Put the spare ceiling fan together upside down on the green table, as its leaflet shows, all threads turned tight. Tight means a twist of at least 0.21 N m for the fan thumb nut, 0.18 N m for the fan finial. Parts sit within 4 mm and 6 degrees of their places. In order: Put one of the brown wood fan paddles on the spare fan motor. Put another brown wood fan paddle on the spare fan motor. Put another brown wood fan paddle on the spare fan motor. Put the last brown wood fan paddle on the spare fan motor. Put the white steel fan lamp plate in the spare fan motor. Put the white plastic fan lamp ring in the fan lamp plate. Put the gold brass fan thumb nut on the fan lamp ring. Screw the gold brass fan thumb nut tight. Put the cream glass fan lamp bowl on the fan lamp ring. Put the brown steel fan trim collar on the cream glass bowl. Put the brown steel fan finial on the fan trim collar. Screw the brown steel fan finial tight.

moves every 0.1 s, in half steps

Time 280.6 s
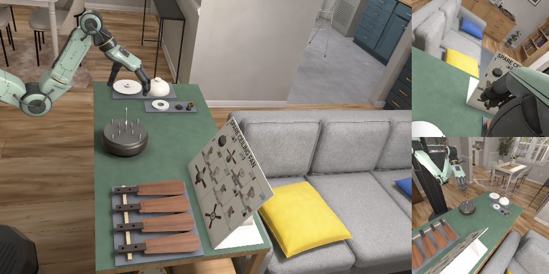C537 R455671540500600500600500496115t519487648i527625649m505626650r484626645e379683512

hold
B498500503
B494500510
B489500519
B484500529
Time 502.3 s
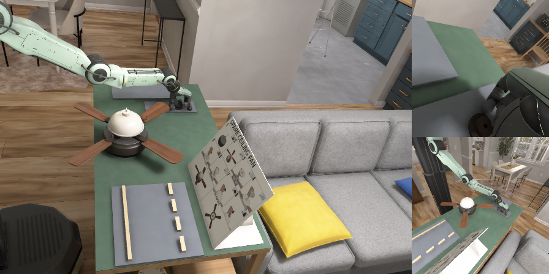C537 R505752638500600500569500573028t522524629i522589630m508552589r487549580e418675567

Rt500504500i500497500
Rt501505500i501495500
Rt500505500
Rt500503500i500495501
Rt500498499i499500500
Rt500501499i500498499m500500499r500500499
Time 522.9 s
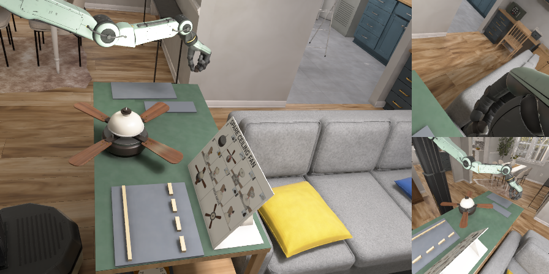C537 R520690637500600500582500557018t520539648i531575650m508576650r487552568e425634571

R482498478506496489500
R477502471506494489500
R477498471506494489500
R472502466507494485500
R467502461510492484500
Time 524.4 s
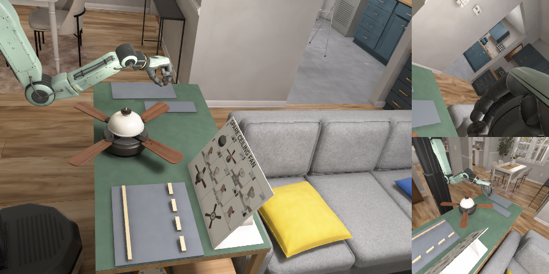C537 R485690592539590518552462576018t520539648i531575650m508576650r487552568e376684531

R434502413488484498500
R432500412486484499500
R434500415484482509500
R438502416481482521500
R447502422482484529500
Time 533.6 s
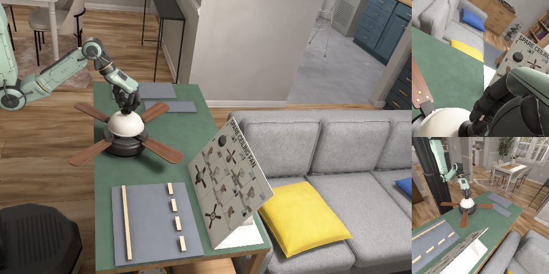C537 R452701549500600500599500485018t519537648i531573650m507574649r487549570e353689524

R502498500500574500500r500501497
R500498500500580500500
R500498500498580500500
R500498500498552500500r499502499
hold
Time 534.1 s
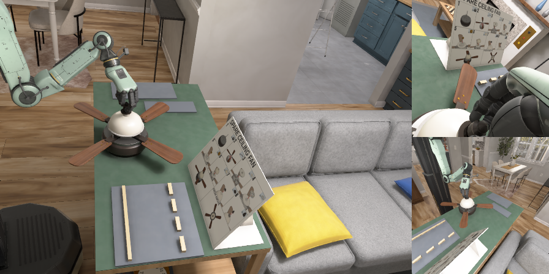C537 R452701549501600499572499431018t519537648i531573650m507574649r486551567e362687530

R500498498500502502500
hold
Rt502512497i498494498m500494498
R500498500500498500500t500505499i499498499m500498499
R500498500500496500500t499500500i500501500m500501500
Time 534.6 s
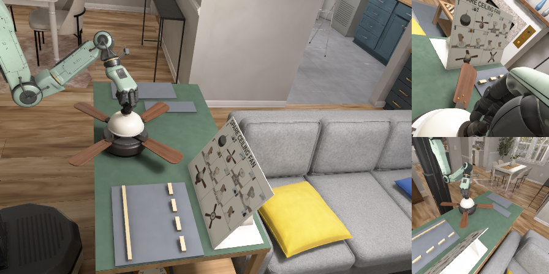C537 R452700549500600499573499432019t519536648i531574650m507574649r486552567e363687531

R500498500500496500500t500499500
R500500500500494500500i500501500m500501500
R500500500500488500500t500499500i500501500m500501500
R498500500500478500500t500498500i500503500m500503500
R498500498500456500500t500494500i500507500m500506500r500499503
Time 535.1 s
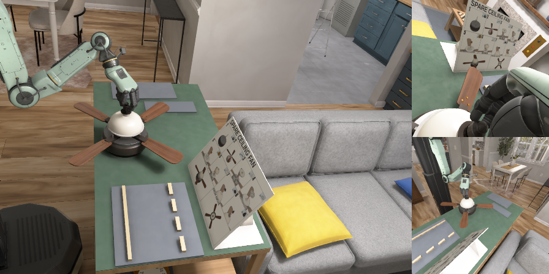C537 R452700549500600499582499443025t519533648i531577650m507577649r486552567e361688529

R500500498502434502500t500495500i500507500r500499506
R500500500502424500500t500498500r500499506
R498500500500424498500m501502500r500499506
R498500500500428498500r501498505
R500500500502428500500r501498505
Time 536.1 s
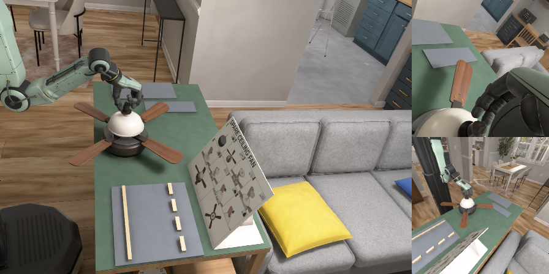C537 R452700549501600499569500572034t519530648i531583650m508583650r487549580e360688523

R500500500500414502500
R500500498502416502500
R502498498502450502500
R500498500500484502500
hold
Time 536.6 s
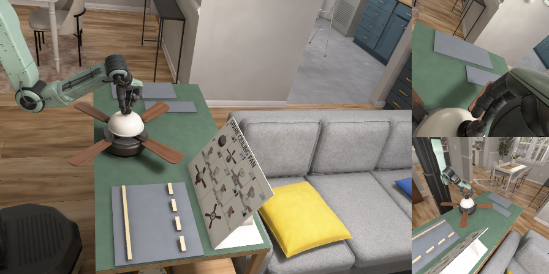C537 R453700549501600499529500596034t519530648i531583650m508583650r487549580e374686522

hold
R500500500
Rt500499500
Rt500503500i500496500m500497500
Rt500504500i500495500m500495500
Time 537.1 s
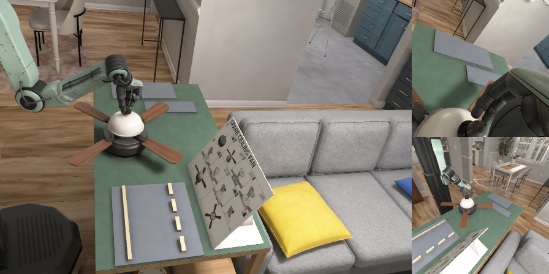C537 R452700549500600499529501596033t519530648i531582650m508582650r487549580e374686522

R498500500500502500500i500495500
Rt500503500i500495500m500495500
R500500500500504500500t500503500i500495500m500495500
R502500500500504500500t500503500i500495500m500495500
R500500500500506500500t500499500i500499500m500499500
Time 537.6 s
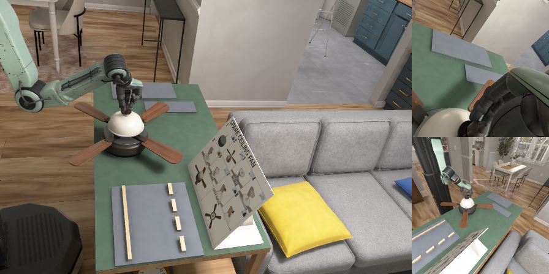C537 R452700549500600499532501595021t519535649i531574650m509575650r487549580e373686522

R500500500500512500500t501506499i499497499m499498499r500500499
R500500500500534500500t502513497i498494498m499495498r500500496
R500500500500564500500t502518495i498492497m499492496
R500500500500580498500t501512497i499494498m500495498r500500496
R500500500500580498500t501513496m500495498r500500497
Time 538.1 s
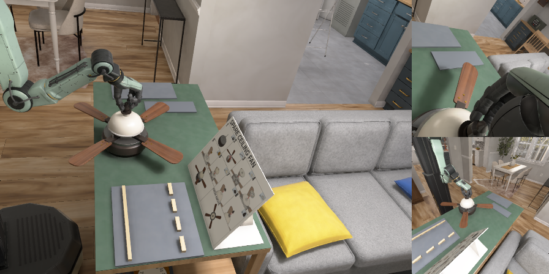C537 R452700549499600500574501567019t519536648i531574650m508574649r487549575e362688523

R502500500498578498500t501515496i499493498r500500497
R502500500498574498500t502515495i499492497m500493497r500500497
R502500500500570498500r500501497
R502500500500570498500r500501497
R502498500498572500500
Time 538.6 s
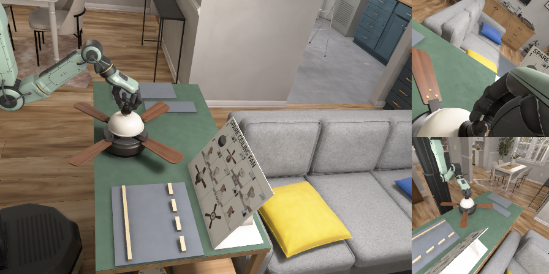C537 R452701549500600500600500504018t519536648i531573649m508574649r487550570e352689523

R502498500498572500500t502516496i498493498m500494498r500501497
R502500500500572500500
R502500500500578500500
R502500498498582500500r499501499
R502498498498564500500
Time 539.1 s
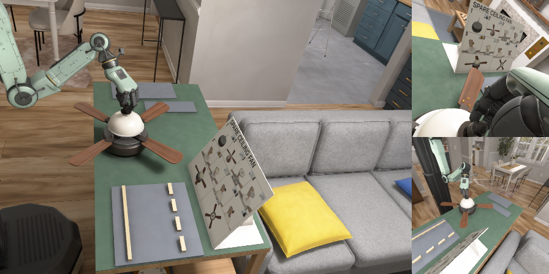C537 R452701549501600500581499442018t519536648i531573649m508573649r487551567e360688529

R502498500500532502500
R502498498500508502500
hold
hold
R500500498500498502500t502508498i499497499m500497499
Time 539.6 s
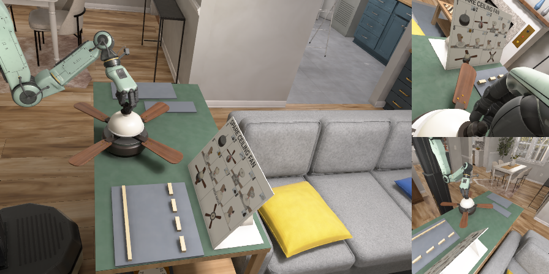C537 R452700549501600499572499431018t518536648i531573649m508574649r486551567e363687531

R500500498500496502500t499500500i500499500m500499500
R500500498500494500500t500499500i500501500m500501500
R500500498500492500500
R500500500500486502500t500500499i500501500m500502500
R500502500500476502500i500501500m500502500
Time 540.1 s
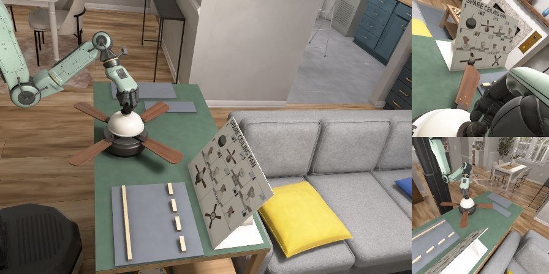C537 R452700549500600499578500438023t518533648i531574650m508575650r486551567e362688530

R500502500502454500500t500496500i500505500m500505500r500500501
R500500500502432500500t500494500i500507500m500507500r500498506
R498498498500424500500t501495500i500507500r501497508
R498498500500426498500t501499500r501497508
R500500500502428498500r500499506
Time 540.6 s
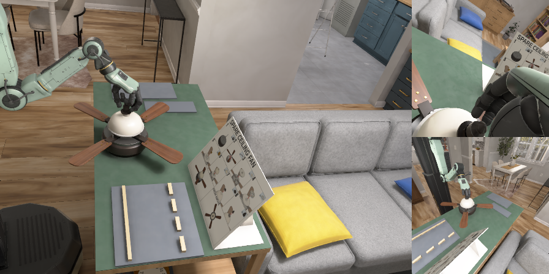C537 R452700549500600499599500490035t519528648i531582650m508583650r487548575e353689524

R500502500502428500500r500500504
R500500500500428500500
R500498500500428500500
R500498500502426500500r500500501
R500500500502424500500
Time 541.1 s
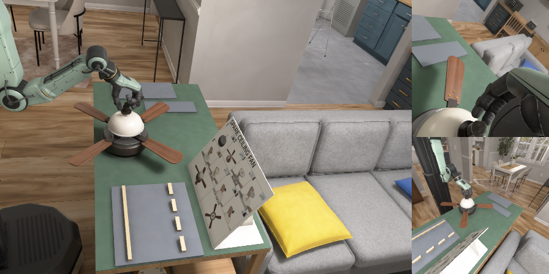C537 R452700549500600499583501556035t519529648i531583650m508583650r487548579e357688523

R500500500502422502500
R500500498502416502500
R500500498500420502500
R502500498500450502500
hold
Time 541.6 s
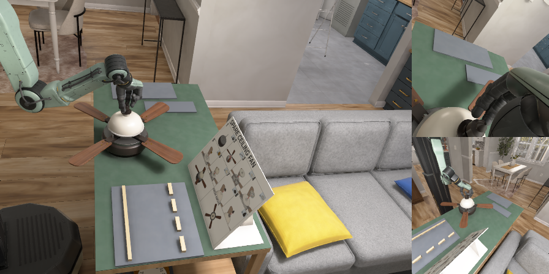C537 R453701549501600499529501596035t519529648i531583650m508583650r487548580e374686522

R498498502
hold
Rt501501500i500499500m500498500
Rt501504500i500496500m500495500
R500502500500502500500
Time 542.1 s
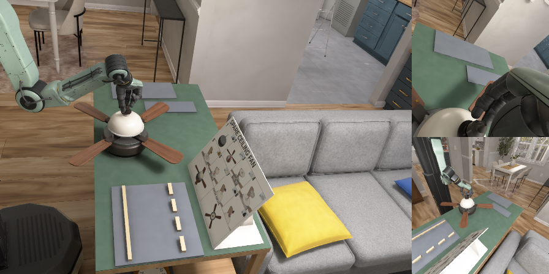C537 R452700549500600499529501596030t520531648i531580650m508579650r487548580e374685522

Ri500496500m500495500
R500500500500504500500t500503500i500496500m500495500
Ri500496500m500495500
R500500500500504500500t500503500i500496500m500495500
R500500500500508500500t500503500i500496500m500500499
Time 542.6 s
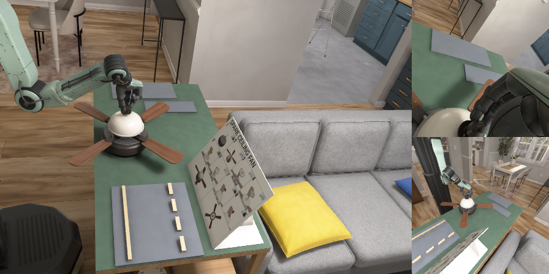C537 R452700549500600499533501595021t520535648i531575650m508574650r487548580e373686522

R500500500500520500500t500499500i499500500m500499499
R498500498500550500500t500506499i499498499m500496498r500500499
R498500498500576498500t501511497i499495498m500493498r500500496
R496500497500582498500t501513497i499493498m500493498
R496500499500578498500t501513496i499493498m499492497r500500496
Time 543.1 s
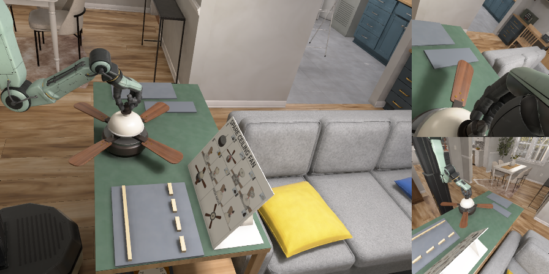C537 R452701549499600500579501562018t520537648i531575650m508574650r487548576e361688523

R496500499498576500500t502514496i499492498m499491497r500500497
R496500499498574500500r500500497
R496500499500572498500r500501497
R496498499500572498500r500501497
R496500499498572500500
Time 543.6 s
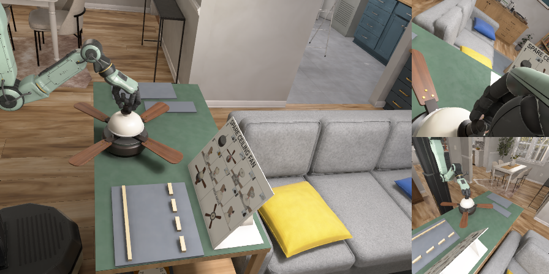C537 R452701549500600500600500497017t520537648i531575650m508573650r487549571e352689523

R496500499498572500500t501513496i498491497m500491496r500501497
R496500499498574500500
R496500501500580502500
R496498501500578502500r500502498
R498498502498548500500
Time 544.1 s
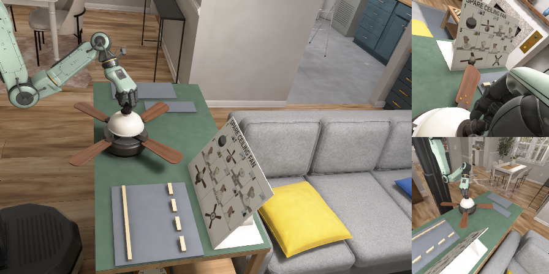C537 R452701549501600500574499433017t521537648i531575650m508573650r487551568e361688529

R498498500498516502500
R496498499500502502500t500511497i498493498m500494498
Rt500509498
Rt500507498i499494498m500495498
Rt500503499i500498499m500498499
R496498499500496500500t500500499i501500500m500500499
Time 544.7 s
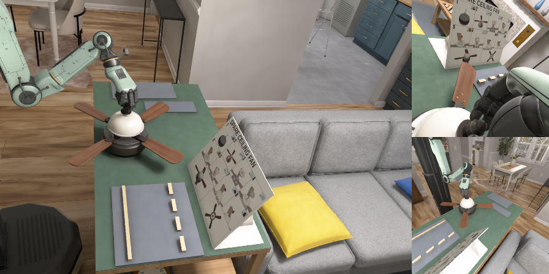C537 R452701549500600499572499431019t521537648i531575650m508573650r487552567e362687530

R498498500500494500500t500499500
R498500500500492500500i499500500m500501500
R498500500500486500500t500499500i499501500
R500500500500476502500t500497500i499503500m500503500
R500500500500454502500t499495500i499506499m500508499r500498504
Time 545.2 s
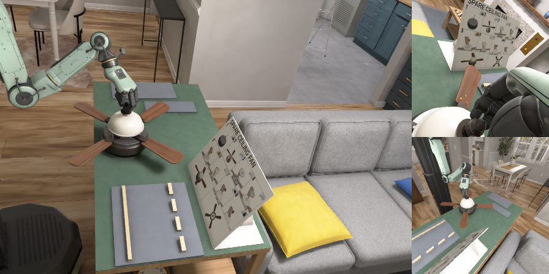C537 R451701549500600499580499440023t521535648i531578650m508575650r487552567e360688529

R500500500502432500500t499495501m500508500r500497507
R500500498502424500500t499497501i500503500r500497508
R500500498500424498500m500501501r500499507
R500500500500428498500r500500505
R502498502502428500500r500500504
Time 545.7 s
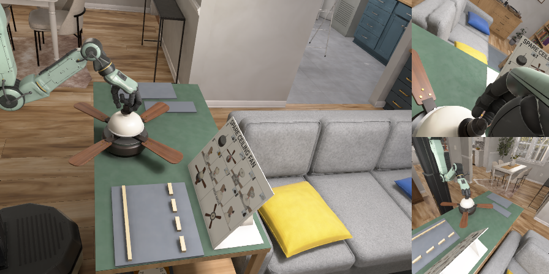C537 R451701549500600499600500504034t520530649i531583650m508583650r487549577e352689523

R502500500502428500500
R502500500502428498500
R500500500502426500500
R500500500500426500500
R502500500500422500500
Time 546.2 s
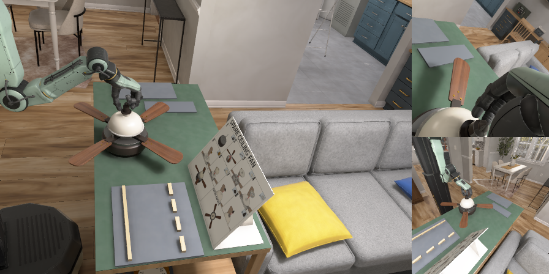C537 R451701549501600499574500568034t520530649i531583650m508582650r487548580e359688523

R502500500502412502500
R502498500502418502500
R502498498500454502500
R500500500500486502500
R498498502
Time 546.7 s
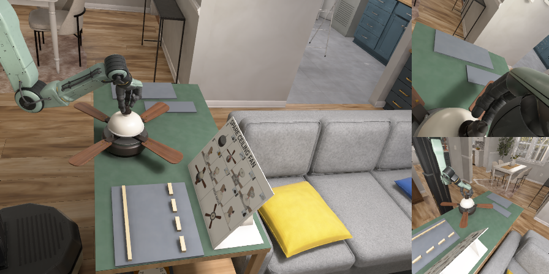C537 R452701549500600499528500596034t520530649i531583650m508582650r487548580e373686522

hold
hold
Rt500501500i500499500m500498500
R500502500500502500500t500505500i500496500m500495500
R500500500500504500500t500505500i500495500m500494500
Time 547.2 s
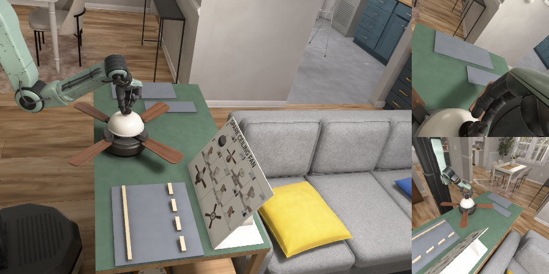C537 R452701549500600499529500596031t520531649i531582650m508580650r487548580e373686522

Rt500505500i500495500m500494500
R500500500500504500500t500504500i500495500m500494500
R500500500500506500500t500501500i500495500m500499500
R500500500500508500500t500499500i500495500
R500500500500516500500i500495500
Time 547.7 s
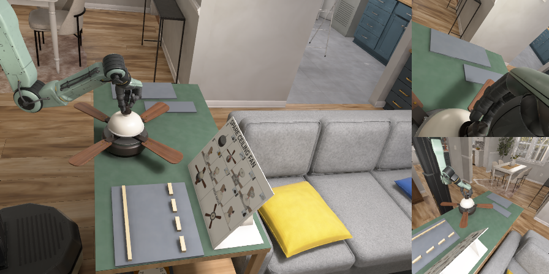C537 R452700549500600500534500594022t520534649i531574650m508576651r487548580e372686522

R500500502500544500500t500502500i500499500m500498499
R500502502500574500500t501509498i499497499m500495498r500500499
R500500500500584498500t501515496i498495498m499492497r500500496
R500498500498580498500t502519494i498492497m499490496
R500500500498576498500r500500496
